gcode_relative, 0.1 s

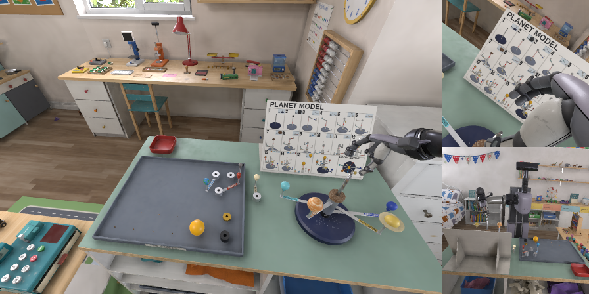R 439 -412 1079, 6 37 -93, 99 -17 0, 55, tips 13 5 105, 19 73 106, 5 73 106, -8 34 55. Base. Head -8 41. Camera 133 -15 1439, 75 -10 -65, -14 -99 0

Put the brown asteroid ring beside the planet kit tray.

G91 G1 X-0.1 Y0.4 Z0.2 A0.3 B-0.2 C0.1 S55.1
